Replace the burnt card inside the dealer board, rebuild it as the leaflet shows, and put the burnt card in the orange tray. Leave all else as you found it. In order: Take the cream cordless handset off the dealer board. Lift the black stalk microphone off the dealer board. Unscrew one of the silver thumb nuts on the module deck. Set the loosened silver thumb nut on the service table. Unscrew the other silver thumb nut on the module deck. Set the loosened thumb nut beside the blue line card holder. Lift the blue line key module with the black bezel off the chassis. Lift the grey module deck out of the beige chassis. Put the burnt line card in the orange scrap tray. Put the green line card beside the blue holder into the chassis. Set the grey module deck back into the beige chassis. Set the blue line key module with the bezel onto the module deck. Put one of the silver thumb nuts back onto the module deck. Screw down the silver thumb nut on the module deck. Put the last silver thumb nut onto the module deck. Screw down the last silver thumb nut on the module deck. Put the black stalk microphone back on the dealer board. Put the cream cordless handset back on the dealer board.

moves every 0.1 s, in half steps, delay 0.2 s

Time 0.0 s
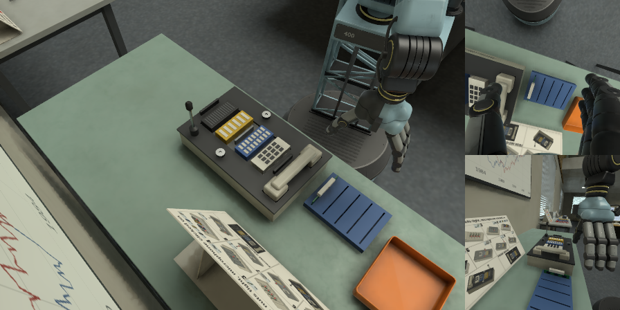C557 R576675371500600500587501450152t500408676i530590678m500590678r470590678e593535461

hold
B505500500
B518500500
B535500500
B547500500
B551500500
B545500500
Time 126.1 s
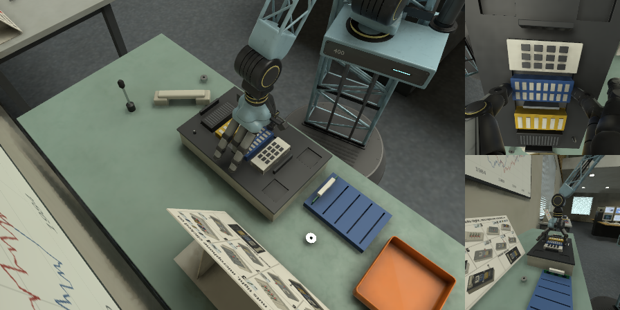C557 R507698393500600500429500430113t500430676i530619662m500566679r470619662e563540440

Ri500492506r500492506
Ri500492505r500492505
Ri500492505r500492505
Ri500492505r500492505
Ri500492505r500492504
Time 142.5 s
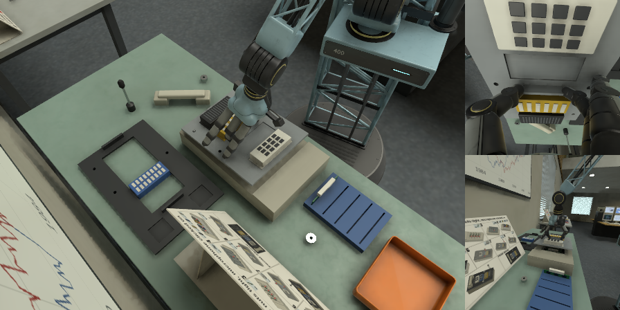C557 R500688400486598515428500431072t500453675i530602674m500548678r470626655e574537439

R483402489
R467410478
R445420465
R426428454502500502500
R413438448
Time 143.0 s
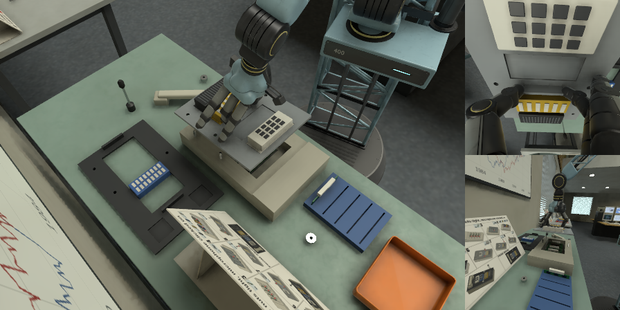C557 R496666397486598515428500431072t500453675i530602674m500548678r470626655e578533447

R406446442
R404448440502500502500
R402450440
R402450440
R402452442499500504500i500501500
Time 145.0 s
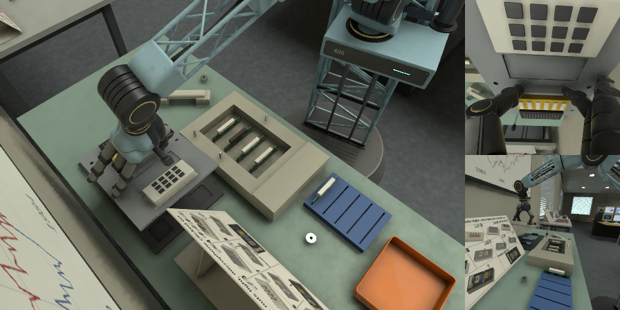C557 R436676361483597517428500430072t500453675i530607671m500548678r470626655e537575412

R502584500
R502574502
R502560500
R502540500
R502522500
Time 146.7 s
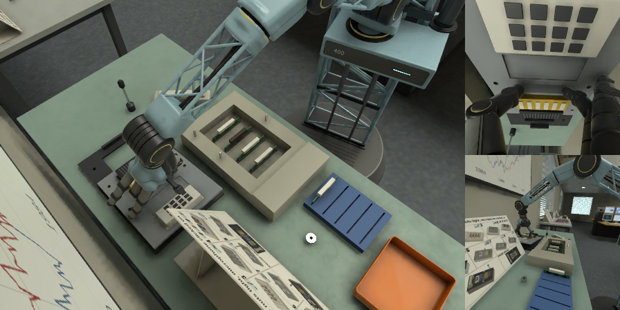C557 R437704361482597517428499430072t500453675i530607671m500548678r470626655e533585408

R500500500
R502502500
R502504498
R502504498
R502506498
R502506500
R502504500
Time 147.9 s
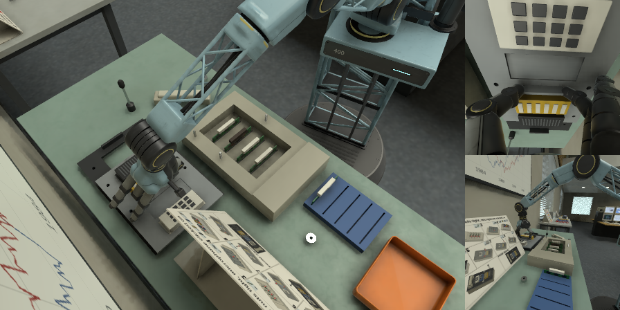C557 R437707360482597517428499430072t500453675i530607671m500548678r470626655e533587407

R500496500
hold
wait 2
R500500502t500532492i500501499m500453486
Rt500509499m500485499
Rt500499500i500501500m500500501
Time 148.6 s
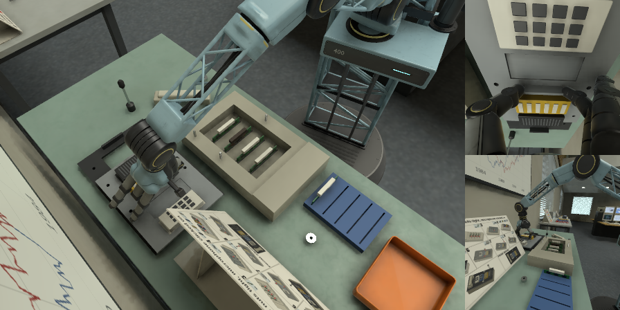C557 R437707360482597517428499430072t500453675i530607671m500548678r470626655e533586407

hold
Rt500499500m500500499
Rm500500499
Rt500497500i500499501m500502500
Rt500493500i500507495m500504500r500499501
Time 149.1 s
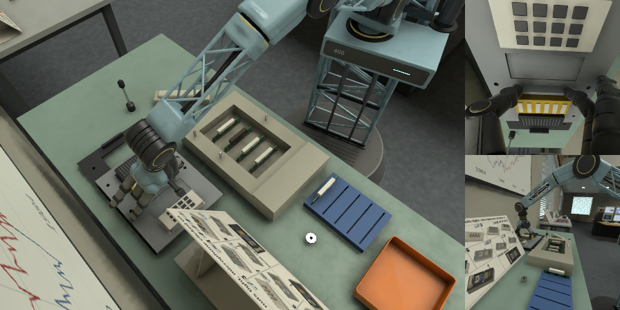C557 R437707360482597517428499430078t500450675i530606671m500551678r470626655e533586407

Rt500492500i500512491m500504500
Rt500495500i500508494m500502500
R500498500t500499500i500514488m500499500r500499501
R500488500i500512490
R500474500
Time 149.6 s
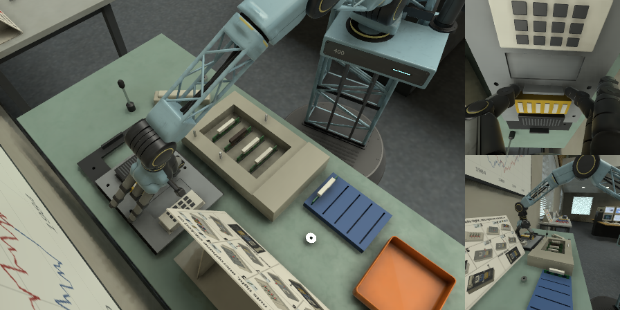C557 R437707361482597517428499430088t500444676i530614666m500555678r470625656e533586407

R500454500
R500444500
R500450500i500505496
R500464500
R502484500
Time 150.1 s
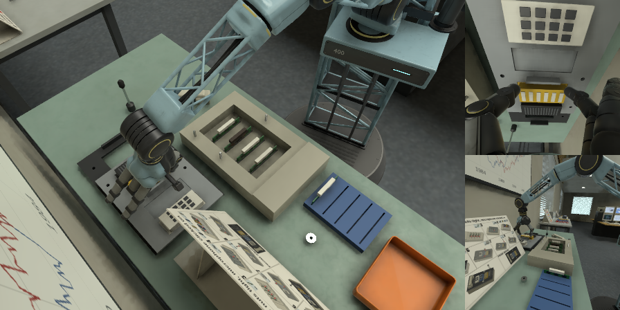C557 R437698360482597517429499430086t500444676i530621661m500554678r470625657e534583408

hold
R500500500
hold
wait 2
Ri500499500
Rt500494503i500494505m500506502r500494505
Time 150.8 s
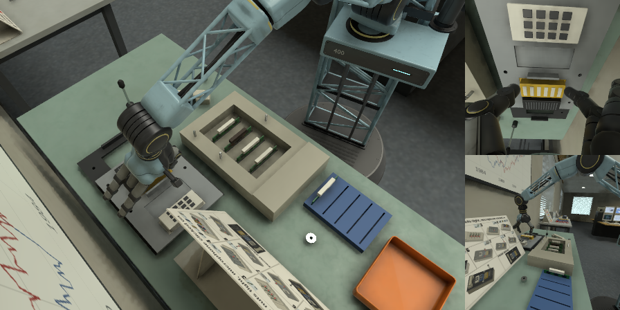C557 R437694360482597517428499430086t500444676i530625657m500554678r470625657e535581409

Rt500481504i500484512m500519503r500483513
Rt500471502i500474517m500525502r500473518
Rt500473499i500472516m500524499r500473516
Rt500478497m500518498r500480510
Ri500490505m500513497
Rt500494498
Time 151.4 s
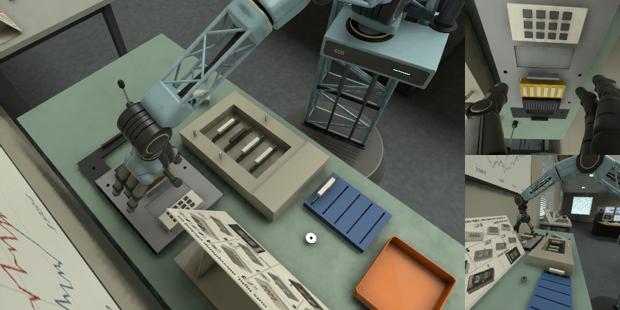C557 R437694360482597517428499430147t500413678i530594676m500583680r470595677e535581409

Rm500503499
R502498502t500502499i500497500m500498500r500498500
R507494505500496498500t500505499i500494500m500494500r500494500
R515490510498488498500t500508500i500491500m500491500r500491500
R531488523499476496500t500509500i500490500m500490500r500490500
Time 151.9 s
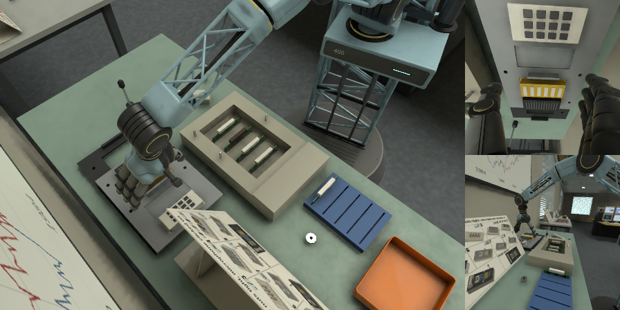C557 R437694361482597517429499430152t500410676i530588678m500587678r470588678e535580410

R547486536497464493500t500510500i500490500m500490500r500490500
R567486551497450491500t500509500i500490500m500490500r500490500
R581484564496438489500t500507500i500489500m500490500r500489500
R593486574496430487500t500506500i500489500m500489500r500489500
R599486579496424485500t500506500i500489500m500489500r500489500
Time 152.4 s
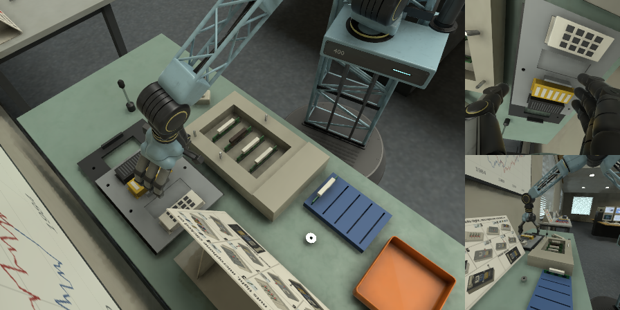C557 R448692369483598510453501412127t500423677i530573678m500573679r470573678e539568418

R600488581496422485500t500507499i500489500m500489500r500489500
R600486581497422483500t500508499i500489500m500489500r500489500
R601488579497422483500t500509499i500489500m500489500r500489500
R597494576497424483500t500509500i500489500m500489500r500489500
R592506571496428485500t500510500i500488500m500489500r500488500
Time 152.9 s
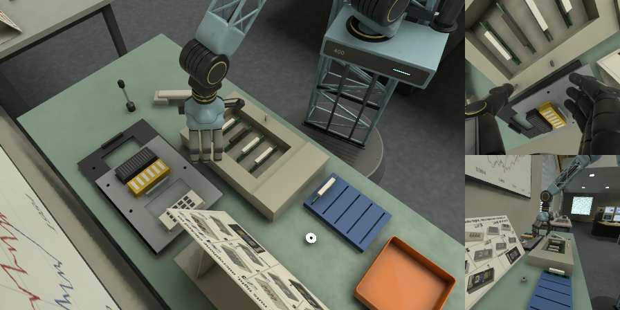C557 R476688390493600497525499403098t500433676i530555678m500555678r470555678e547544449

R581520564498436486500t500510500i500488500m500488500r500488500
R559536548498454488500t500511500i500488500m500488500r500488500
R538546530499470492500t500510500i500488500m500488500r500488500
R518542515499486494500t500510500i500488500m500488500r500488500
R507530505500494498500t500511500i500494500m500494500r500494500
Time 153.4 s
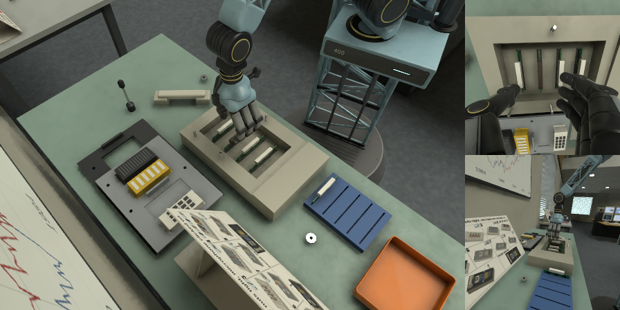C557 R494694404504600494567493426068t500447676i530538678m500538679r470538678e547540463

R502514502t500512500i500495500m500494500r500494500
Rt500512500i500496500m500496500r500496500
R500500500t500512500
Rt500504500i500499500
Rt500510497i500493498m500493498r500494498
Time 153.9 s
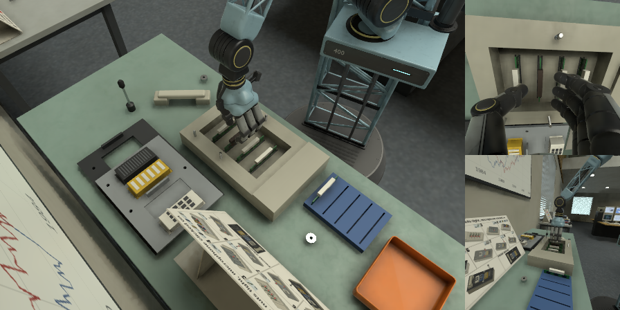C557 R495698405505600494569493428043t500462676i530529678m500528678r470528678e545542462

Rt500502500i500499500m500499500r500499500
Rt500505500
Rt500508498i500497499m500498499r500497499
Rt500499500i500500501m500499500r500499500
R500504500t500501500i500497500m500496500r500497500
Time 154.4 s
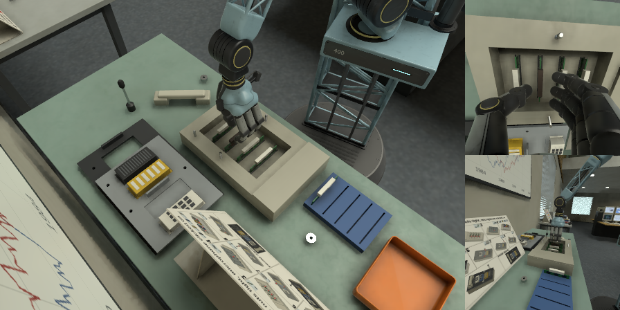C557 R495698405505600495569493428033t500470675i530526678m500526678r470526678e545542462

R498512502t500502502i500496501m500497501r500497501
R498524502t500503501i500495500m500496500r500496500
R498536502500498498500t500504500i500495500m500495500r500495500
R500538502t500505500i500494500m500495500r500495500
R500530502t500505500i500495500m500495500r500495500
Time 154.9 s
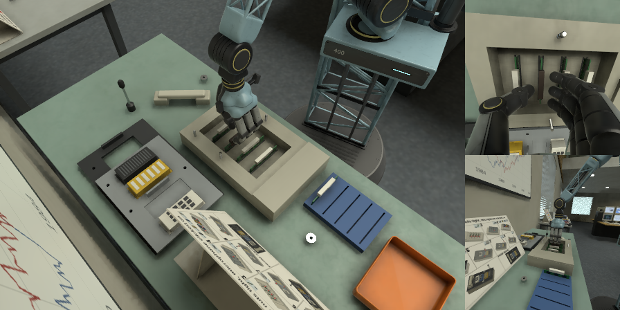C557 R495703405506600495569492428024t500473676i530520678m500521678r470521678e541544461

R500516500t500505500i500495500m500495500r500495500
Rt500505500i500494500m500495500r500495500
Rt500505500i500494500m500495500r500495500
R502500500t500505500i500494500m500495500r500495500
Rt500500499i500499500m500495500r500495500
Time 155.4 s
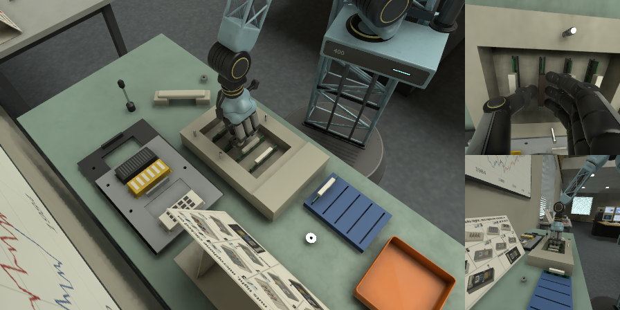C557 R495707405506600495570492429011t500480676i530513679m500513678r470514678e539546459

Rt500503499i500497499m500498499r500499499
Rt500509496i500495497m500497498r500497498
Rt500515494i500492496m500495497r500495497
Rt500516494m500494497r500494497
Rm500493497
Rt500514495i500492497r500493498
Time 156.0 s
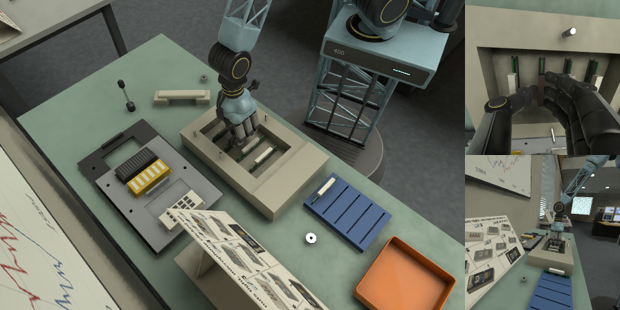C557 R495707405506600495570492429007t500481675i530511678m500512678r470512678e539546459

Rt500513495
hold
R500496500
R500488500
R500474500
R500450500
R502430498
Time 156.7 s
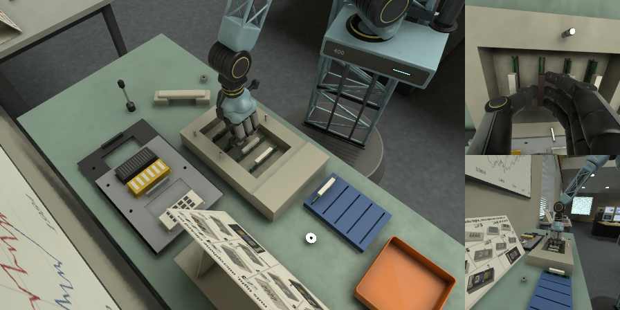C557 R495706405506600495570492429007t500481675i530511678m500512678r470512678e540545460

R510416487498500500500
R523414473
R545428448498500498500
R562452429497500495500
R577480411495498493500
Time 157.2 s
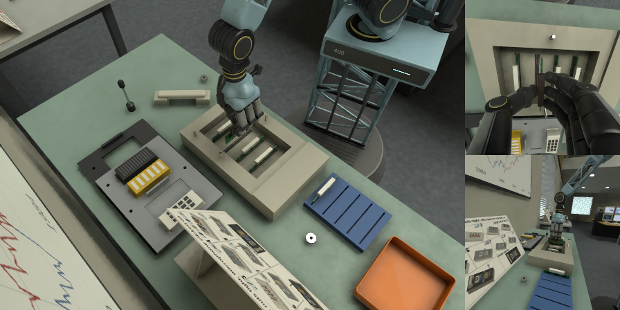C557 R498687402506600493570491429007t500481675i530511678m500512678r470512678e553537464

R584500406495498493500
R589510401495498493500
R589512399495500493500
R589514401495500495500
R589514401495498495500
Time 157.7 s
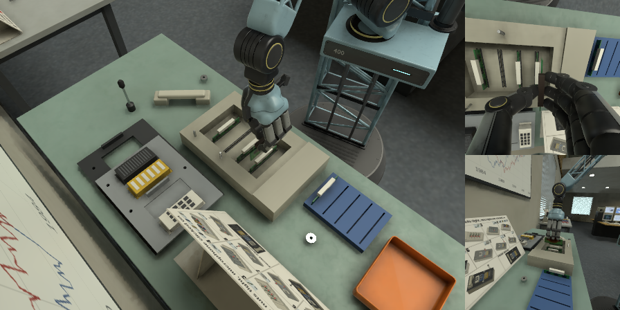C557 R518684379510599490570486430007t500481675i530511678m500512678r470512678e556538456

R589514401493498495500
R587512401493500495500
R589512403493500495500
R589512399493498493500
R589514401493498493500
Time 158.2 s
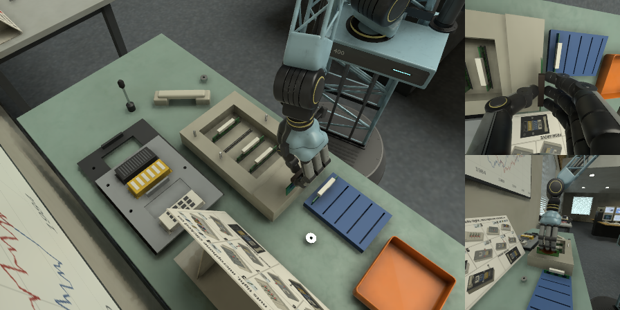C557 R540688354514598486569480431007t500481675i530511678m500512678r470512678e557542442

R587514401495500495500
R589514401495500495500r500492496
R589514401493500495500
R587514401493498495500
R587512403493498495500
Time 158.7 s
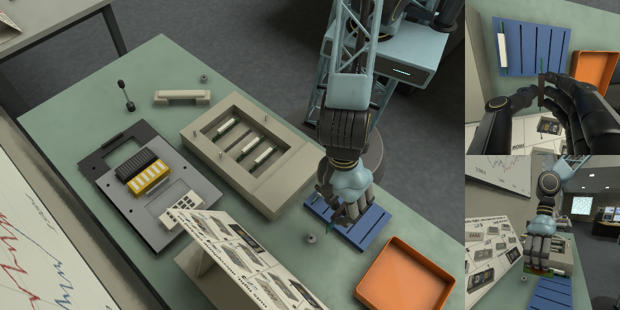C557 R563691328519597483569474433007t500481675i530511678m500512678r470512678e559550425

R587512403493500495500
R579512409493500495500
R569510424495500495500
R554508440494500497500
R535506459496500497500e519516473
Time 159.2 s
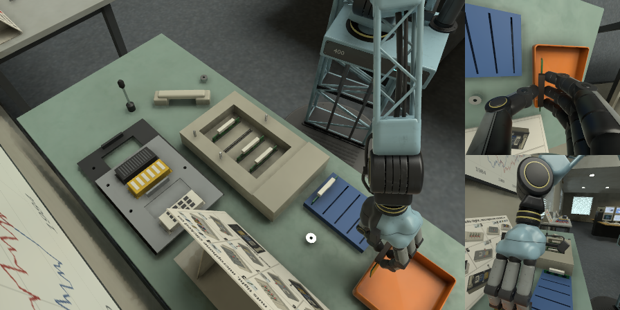C557 R584695304523595479569468435007t500481675i530511678m500512678r470512678e565560409

R520502475
R508500489
R502500498498500500500
hold
hold
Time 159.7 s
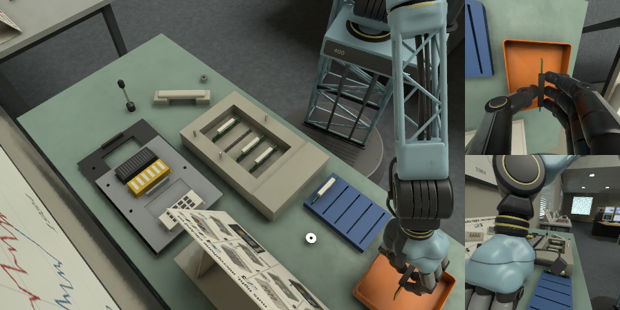C557 R591696296525594477568466435007t500481675i530511678m500512678r470512678e568562404

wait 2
R500500500
R505508495498500498500
R512516488497500495500
R522530477493500493500
R531538471491500492500
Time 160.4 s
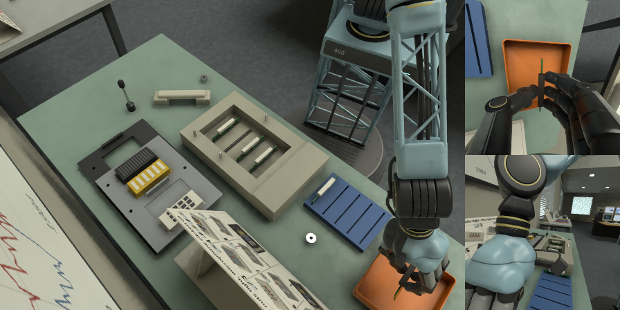C557 R592697295526594476568465436007t500481675i530511678m500512678r470512678e566564404

R528544476493500493500
R517540484495500495500
R507532493
R502524498
R502516500
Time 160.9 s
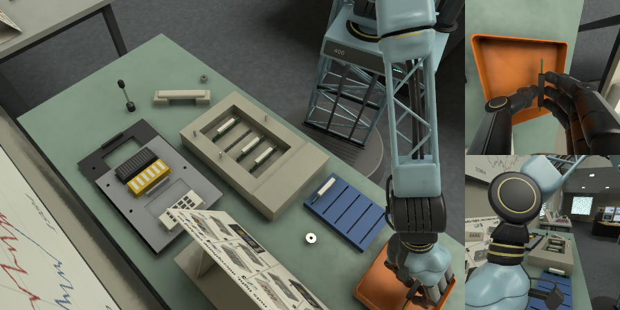C557 R597706290531591471566458438007t500481675i530511678m500512678r470512678e563571398

hold
hold
Rt500493500i500504500m500504500r500504500
Rt500489501
Rt500487503r500509503
